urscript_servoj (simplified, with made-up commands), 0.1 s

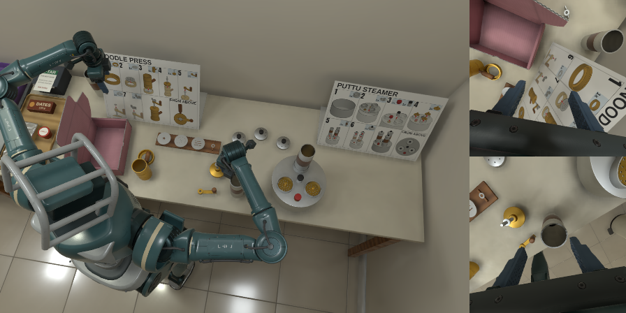R joints 116 70 -108 121 -79 91 -126, 373 -299 200, 0 1 -100, -8 -100 -1, 72. L joints 121 50 -112 89 -70 94 -23, 487 293 266, -2 1 -100, 86 51 -2, 72. Torso joints 396. Base. Camera 0 -483 1395, 34 16 -93, 42 -91 0
right: servoj([2.0238, 1.2274, -1.8907, 2.1093, -1.3815, 1.5858, -2.1973])
right: rq_move(89)
left: servoj([2.1032, 0.8641, -1.9523, 1.5542, -1.2282, 1.6390, -0.4003])
left: rq_move(88)
set_torso([0.396])
set_base([0.000, 0.000, 0.0000])

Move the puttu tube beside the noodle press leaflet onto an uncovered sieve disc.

right: servoj([2.0253, 1.2568, -1.9237, 2.1025, -1.4097, 1.5747, -2.2364])
left: servoj([2.1149, 0.8692, -1.9935, 1.4757, -1.2201, 1.6548, -0.1950])
